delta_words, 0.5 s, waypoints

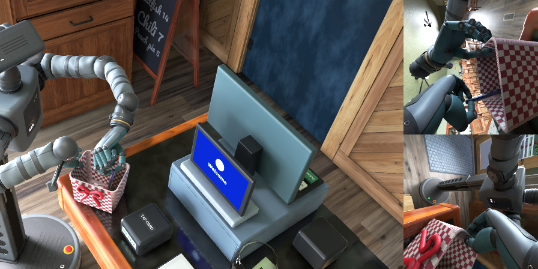R -213 1164 924, 49 79 37, -84 32 44, 2, tips 15 36 125, 21 53 125, 4 54 125, -12 53 122, -27 51 109. L -98 1117 859, 38 59 -71, 83 11 54, 0, tips 18 -35 106, 19 -55 108, 7 -43 68, -10 -41 60, -22 -41 54. Camera 1282, 10 72 68, 99 -14 0

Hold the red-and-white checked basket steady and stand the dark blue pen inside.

R right 0 close 2t501502499i500500499m500500500r500500500l500500500 L left 14 down 43 tipnear 2 cw 4 tipright 4t500497499i500502499m500500499r500500500l500500500
